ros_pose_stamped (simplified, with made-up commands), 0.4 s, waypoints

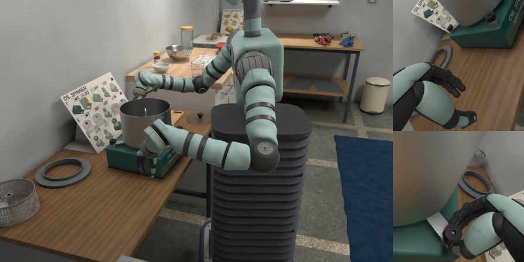R 512 -129 870, -23 19 -95, 71 70 -3, 19, tips 8 23 104, 21 54 105, 6 55 105. L 379 377 911, 0 0 -100, -71 71 0, 33, tips 12 -17 105, 20 -62 105, 5 -62 105. Base. Camera 178 1286 1501, 4 -90 -43, -100 -4 -1
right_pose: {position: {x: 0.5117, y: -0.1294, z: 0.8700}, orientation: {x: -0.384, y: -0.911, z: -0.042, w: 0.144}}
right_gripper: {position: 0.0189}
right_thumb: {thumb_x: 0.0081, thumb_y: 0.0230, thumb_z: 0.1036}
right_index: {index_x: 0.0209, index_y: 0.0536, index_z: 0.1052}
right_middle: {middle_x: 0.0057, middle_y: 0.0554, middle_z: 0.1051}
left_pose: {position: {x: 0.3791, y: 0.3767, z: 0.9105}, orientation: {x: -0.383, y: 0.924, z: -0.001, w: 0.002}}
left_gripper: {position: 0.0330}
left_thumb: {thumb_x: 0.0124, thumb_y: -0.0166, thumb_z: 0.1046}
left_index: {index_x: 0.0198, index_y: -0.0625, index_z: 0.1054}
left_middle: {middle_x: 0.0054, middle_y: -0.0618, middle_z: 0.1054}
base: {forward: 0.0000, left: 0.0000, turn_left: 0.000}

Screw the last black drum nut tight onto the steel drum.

right_pose: {position: {x: 0.5120, y: -0.1300, z: 0.8700}, orientation: {x: -0.513, y: -0.845, z: -0.062, w: 0.137}}
right_gripper: {position: 0.0033}
right_thumb: {thumb_x: 0.0183, thumb_y: 0.0447, thumb_z: 0.0963}
right_index: {index_x: 0.0179, index_y: 0.0416, index_z: 0.1012}
right_middle: {middle_x: 0.0047, middle_y: 0.0444, middle_z: 0.1011}
left_pose: {position: {x: 0.3792, y: 0.3766, z: 0.9104}, orientation: {x: -0.383, y: 0.924, z: -0.001, w: 0.002}}
left_thumb: {thumb_x: 0.0123, thumb_y: -0.0161, thumb_z: 0.1046}
left_middle: {middle_x: 0.0054, middle_y: -0.0618, middle_z: 0.1055}
base: {forward: 0.0000, left: -0.0001, turn_left: 0.000}
